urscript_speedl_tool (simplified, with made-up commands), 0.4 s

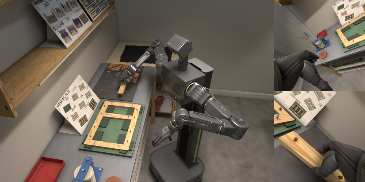R -162 1162 1641, 0 100 0, -98 0 18, 38, tips 12 14 104, 21 64 105, 5 65 105, -8 35 48, -17 32 46. L 110 958 807, 0 100 0, 98 0 22, 81, tips 13 10 103, 18 -89 104, 3 -90 105, -11 -90 102, -24 -88 86. Base. Camera 1243, -2 60 80, 100 3 0

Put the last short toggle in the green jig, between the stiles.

right: speedl(in_tool([0.215, 0.046, -0.032, 0.00, -0.01, -0.66]), a=5)
right: rq_move(182)
right: set_thumb([0.000, 0.000, 0.000])
right: set_index([0.000, 0.000, 0.000])
right: set_middle([0.000, 0.000, 0.000])
right: set_ring([0.000, 0.000, 0.000])
right: set_little([0.000, 0.000, 0.000])
left: speedl(in_tool([-0.001, 0.000, 0.000, 0.00, 0.00, 0.00]), a=5)
left: rq_move(0)
left: set_thumb([0.000, 0.000, 0.000])
left: set_index([0.000, 0.000, 0.000])
left: set_middle([0.000, 0.000, 0.000])
left: set_ring([0.000, 0.000, 0.000])
left: set_little([0.000, 0.000, 0.000])
set_base([0.000, 0.000, 0.000])
